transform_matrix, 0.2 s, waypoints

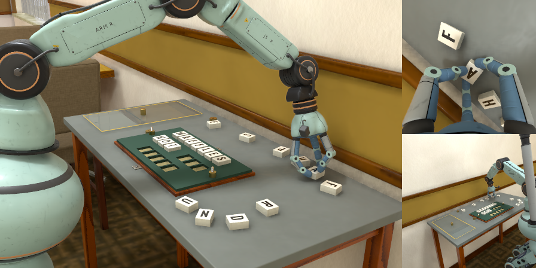R 514 -405 24, -1 -31 -95, 5 95 -31, 27, tips 0 -12 140, 25 6 145, -26 7 145. Base. Camera -435 -941 498, 66 67 -34, 71 -71 0
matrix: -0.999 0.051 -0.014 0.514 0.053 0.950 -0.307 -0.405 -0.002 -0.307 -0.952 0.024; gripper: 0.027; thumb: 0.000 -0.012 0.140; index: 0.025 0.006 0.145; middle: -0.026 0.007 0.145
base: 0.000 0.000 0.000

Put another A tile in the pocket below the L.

matrix: -0.999 0.051 -0.014 0.514 0.053 0.950 -0.307 -0.405 -0.003 -0.307 -0.952 0.024; gripper: 0.011; thumb: 0.000 0.003 0.131; index: -0.015 -0.009 0.116; middle: 0.015 -0.009 0.117
